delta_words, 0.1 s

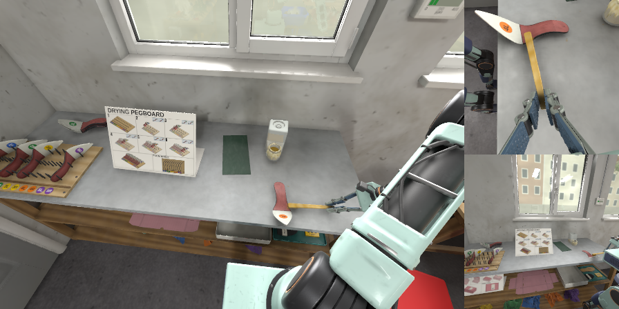R 408 726 351, -53 83 19, 6 -19 98, 13. Base. Head 6 49. Camera 762, 0 75 66, 100 0 0

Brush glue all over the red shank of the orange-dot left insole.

R left 12 up 15 away 29 tipaway 1 close 3 B500500500 E499500
